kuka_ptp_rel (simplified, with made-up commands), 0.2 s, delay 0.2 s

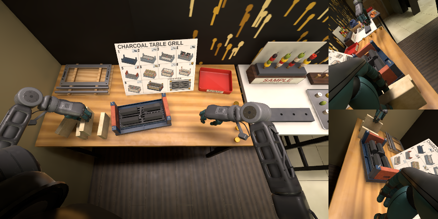R joints 47 20 -57 79 79 -72 -59, 514 3 163, 2 2 -100, -17 99 1, 20, tips 15 29 124, 24 65 125, 6 64 125, -10 40 66. L joints -50 24 51 116 88 -83 -81, 192 490 146, 2 -2 -100, -63 77 -3, 17, tips 15 -27 124, 24 -58 126, 7 -59 126, -10 -42 56. Torso joints 724. Base. Head 35 66. Camera 208 34 824, 33 23 -91, 58 -81 0

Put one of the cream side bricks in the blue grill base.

R: PTP_REL {A1 0.03, A2 -0.04, A3 0.01, A4 -0.05, A5 0.00, A6 0.00, A7 -0.02}
R: GRIP(20.1)
L: PTP_REL {A1 2.95, A2 -0.50, A3 -3.26, A4 6.61, A5 -9.51, A6 5.13, A7 18.84}
L: GRIP(1.6)
